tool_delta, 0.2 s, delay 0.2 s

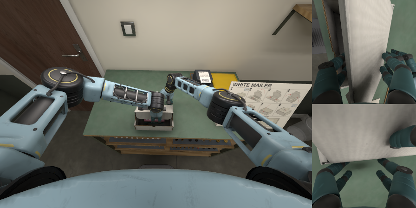R 41 668 423, -27 96 -7, -96 -27 1, 60, tips 18 -38 131, 19 38 131, -19 38 131, -19 -38 131. L 2 614 315, 0 96 26, 2 -26 96, 73, tips 18 48 133, 19 -41 134, -19 -41 133, -19 47 133. Base. Head 0 58. Camera 1573, 0 85 53, 100 0 0

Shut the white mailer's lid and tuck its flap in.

R500500500500500500501t501500500i500500500m500500500r500500500 L500498500501500500490t500497499i500502499m500503499r500491499 B500500500 E500500
